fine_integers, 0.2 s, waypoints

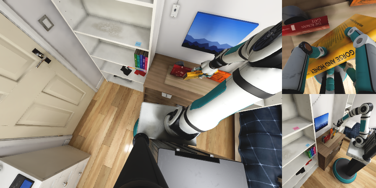R 501 -215 266, 29 -7 -96, -93 -26 -26, 33, tips 0 -20 144, 62 -22 152, 13 23 146, -13 23 147, -63 -21 152. Base. Camera -3 194 905, 36 6 -93, 16 -99 0
50114,-21507,26567,-23615,18368,-4100,3281,0,-2038,14443,6213,-2186,15232,1286,2315,14592,-1250,2319,14652,-6266,-2097,15202,0,0,0

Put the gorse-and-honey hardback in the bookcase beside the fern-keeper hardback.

50211,-11361,27820,-24250,15807,-5306,1678,0,357,12818,5263,-935,15272,373,-98,13236,-255,-288,13176,-5247,-746,15231,-2,-46,-1
